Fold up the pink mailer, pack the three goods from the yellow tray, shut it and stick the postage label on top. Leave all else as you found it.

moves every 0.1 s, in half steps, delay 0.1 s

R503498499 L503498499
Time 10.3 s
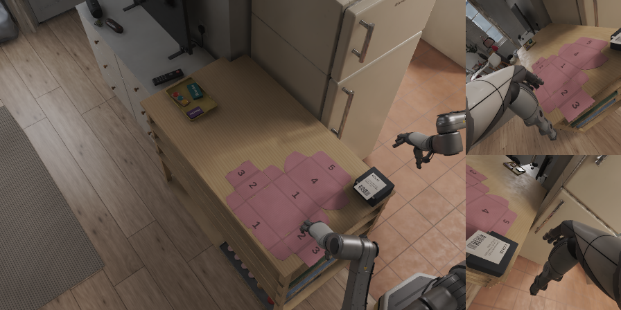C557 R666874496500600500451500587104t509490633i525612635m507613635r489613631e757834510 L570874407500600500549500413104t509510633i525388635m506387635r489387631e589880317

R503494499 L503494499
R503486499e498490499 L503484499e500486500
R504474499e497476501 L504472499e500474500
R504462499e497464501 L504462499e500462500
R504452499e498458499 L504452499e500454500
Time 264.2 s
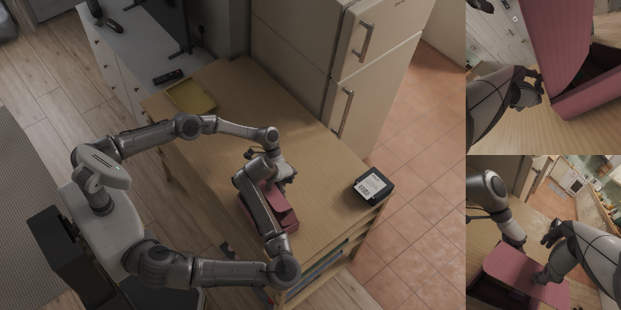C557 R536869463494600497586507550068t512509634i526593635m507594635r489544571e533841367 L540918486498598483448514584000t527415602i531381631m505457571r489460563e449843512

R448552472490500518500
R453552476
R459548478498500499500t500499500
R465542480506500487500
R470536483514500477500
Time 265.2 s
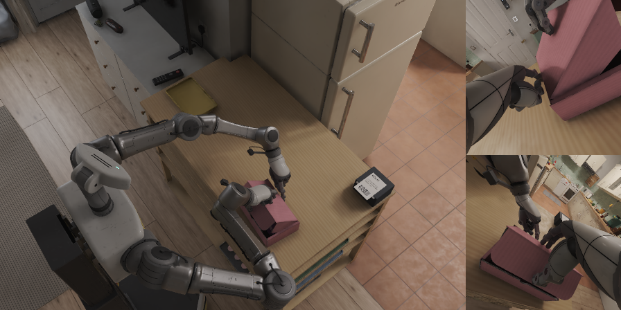C557 R521891454507600504586491550072t511505634i526593635m507594635r489544571e529857358 L540918486498598483448514584000t527415602i531381631m505457571r489460563e449843511

R507522504506500487500t501504500
R510522508
R510522508500500500500t501505501
R508516507
R503512503501500498500t501506501
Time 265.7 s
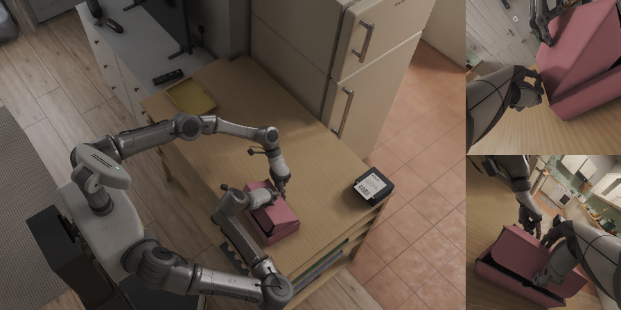C557 R523897456512599507586486549072t511505634i526594635m507594635r489544571e527862357 L540918486498598483447514584000t527415602i531381631m505457571r489460563e450843511

Ri500498500m500498500
R499502502t500509500i499496500m500496499r500500498
Rt500508500r500500497
Rt500508500r500500497
Rt500507500i500498500m500497500r500500497
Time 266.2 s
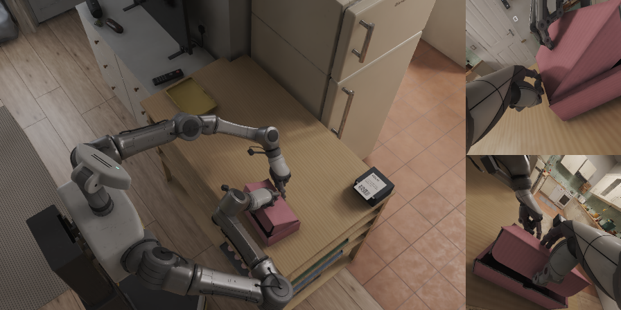C557 R524898456513599508586485549069t511507634i525592635m507592635r489544569e527863357 L540918486498598483447514584000t527415602i531381631m505457571r489460563e449843511

Rt500507500 Li501501500
Rt500507500r500501498
R496506499504498495500t500507500r500501498
R495516496508500488500t500507500r500501498 Li502500500
R494520494510500484500t499505500m500498500r500501497
R492518493508500484500t499503499i500499500m500499500r500500498e491522490
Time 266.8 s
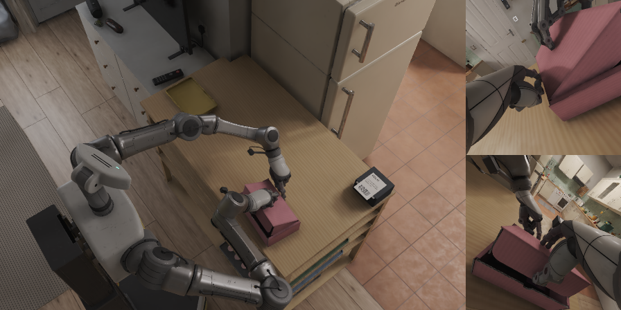C557 R523899456518598511585479549068t511507634i526591635m507592635r489545565e526865356 L540918486498598483447514584000t527415602i530382631m505457571r489460563e450843511

R491516495t499502499i500501500m500500501r499500500e495514496
R493512496t499501500r500499502e498506499
R495508496496500507500t499502500r500499503
R496508499492500510500t500503500m500499500r500499503
R496508499492500512500t500505500i500498500m499498499
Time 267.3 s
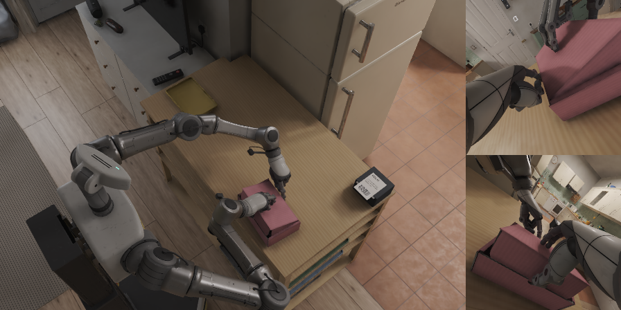C557 R522902455523596514583473548073t511505634i526593635m507594635r489544565e524868354 L540918486498598483447514584000t527415602i531381631m505457571r489460563e449843512

R496506499492500512500t500506501m500497500r500501500 Li502501501
R498502499495500509500t500504500
Ri500498500r500500499
Li501500500
Rt500502500r500499501 Li501500500
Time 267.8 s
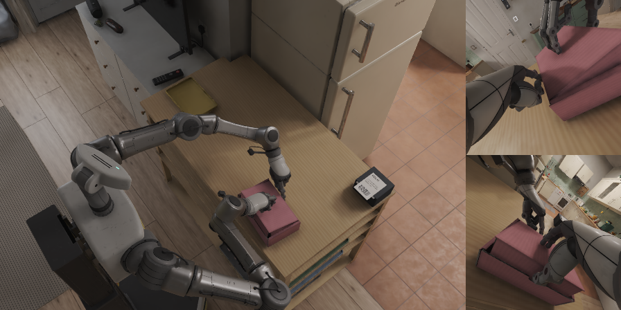C557 R521903454516598510585481550069t512508634i526592635m507594635r489545566e525867355 L540917486498598483447514584000t527415602i531381632m505457571r489460563e449843512

R498502499497500503500t500501500
R496502499494500511500r500500502 Li502499499
R496502501490502518500
R496502501487500521500r500500502
R496502501487500521500 Li501500500
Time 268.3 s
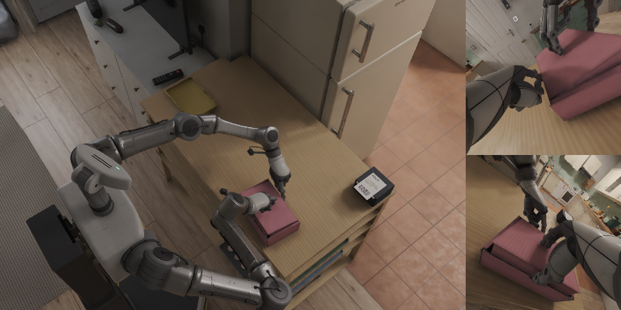C557 R521904454508600505586491550068t512508634i526591635m507594635r489544568e526866356 L540918486498598483447514584000t527415602i532381631m505457571r489460563e449843512

R496504499490500518500
R496506499494500513500i500502500m500499500 Li499501500
R498508499496500507500r500499502
R497510501t500499500i500503500m499500500
Rr500500502
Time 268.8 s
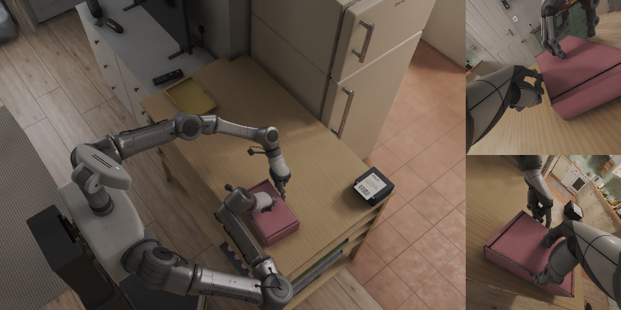C557 R520905454496600498586504550068t512509634i526592635m507593635r489543570e527863357 L540918486498598483448514584000t527415602i532382631m505457571r489460563e449843512

hold
hold
R497498501500500500500
Rm500500501
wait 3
R496502499
R497504497499500502500
hold
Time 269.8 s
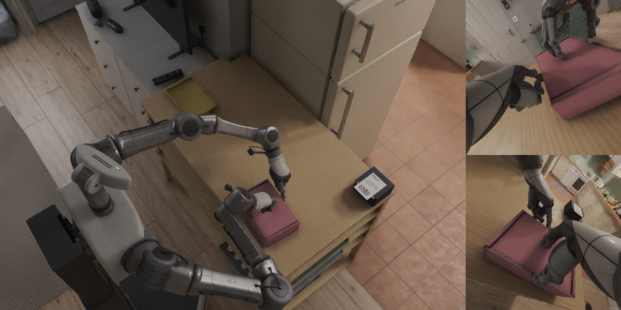C557 R520905454496600498586504550069t512508634i526594635m507593635r489544572e526864357 L540918486498598483448514584000t527415602i532382631m505457571r489460563e449843512

hold
R509480492500500500500t500503500i500498500m500498500
R523458482503498497500t501506500i500494500m500495500
R545454467510494491500t502509500i500491500m500492500
R567464451514492484500t502511500i500489500m500490500
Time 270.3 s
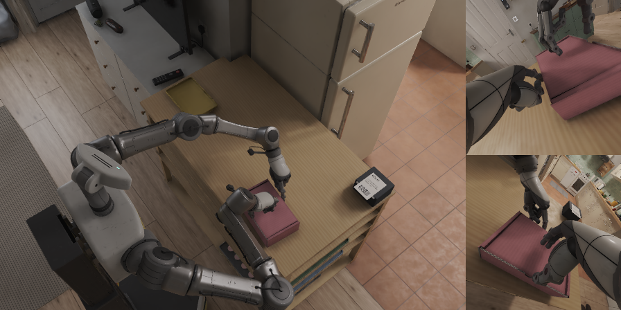C557 R523901452497600499586503551065t512510634i526592635m507592635r489544572e527861354 L540918486498598482448514584000t527415602i532382631m505457571r489460563e450843512

R583474444515490480500t502511500i500489500m500489500e481462394
R591482444517490480500t502510501i500489500m500489500e473464394
R593488456517490480500t501508501i500495500m500495500e471474412
R594492471517490480500t500502500i500495500m500495500e474486438
R594496496517492480500t500502500m500497500e484506471
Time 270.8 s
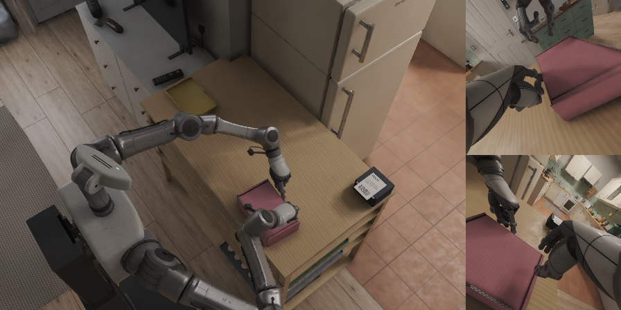C557 R546895439513598513580482558035t514525634i526576635m507577635r489544572e521851328 L540917486498598483448514584000t527415602i532382631m505457571r489460563e449843512

R595500518517492480500t500505499i500497500m500496499r500500499e495524502
R599504538517492482500t500501500i500499500m500499500r500499500
R599508551514492484500t500504499i500498499m500498499r500500499
R598508554515492482500t500499500i500501500m500500501r500500501
R597506556517492482500
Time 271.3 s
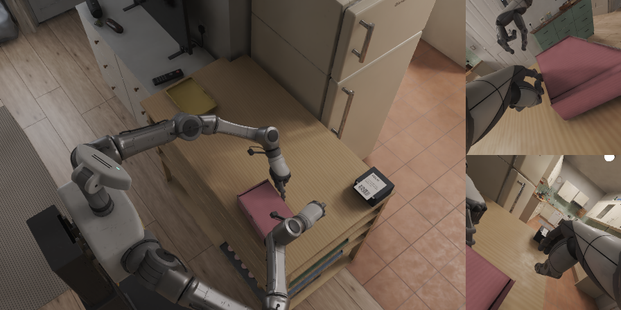C557 R574896445526592528570461560028t515529634i526573635m507574635r489543571e521856329 L540918486498598483448514584000t527415602i532382631m505457571r489460563e449843512

R597506556517492482500e509552573
R595508556517492482500e507554585
R593514555517492480500e498566594
R588520553518492479500r500500499
R572524543517492480500
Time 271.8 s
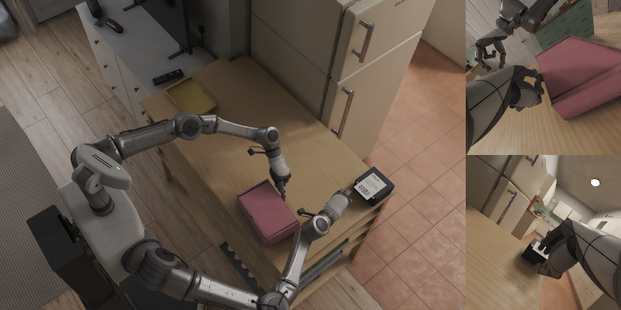C557 R602898459537582544557443559029t515528634i526574635m507574636r489544572e523869348 L540918486498598483448514584000t527415602i532382631m505457571r489460563e449842512

R552524533517494482500
R530524523513494486500
R510528514510496489500
R500518506507498492500
R497508503
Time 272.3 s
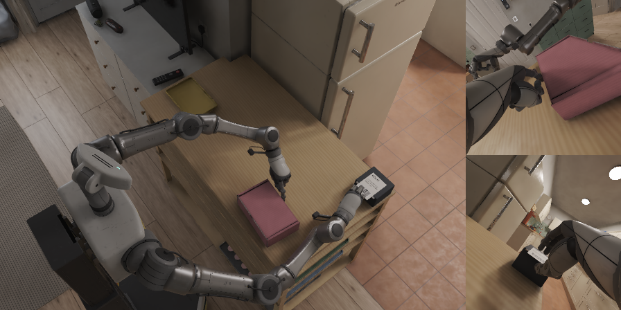C557 R616904467545570556544428554029t515528634i526574635m507574636r489544571e517884368 L540918486498598483448514584000t527415602i532382631m505457571r489460563e449842512

hold
hold
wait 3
R496496501
hold
R496496501
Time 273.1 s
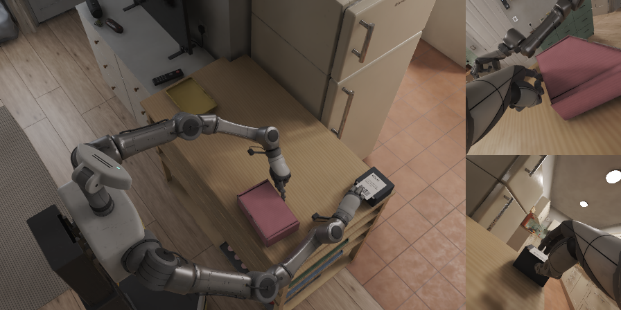C557 R616906468546568557543427553029t515528634i526574635m507574636r489544571e516886370 L540918486498598483448514584000t527415602i532382631m505457571r489460563e449842512

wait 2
R509502510t500501500i500499500m500497499
R521508518t501503500i500496500m500496499
R523510520t501509498i499496499m500495498r500500499
R520506517t500500501i500499500m500499500r500500501
R516502516t500499500r500500501
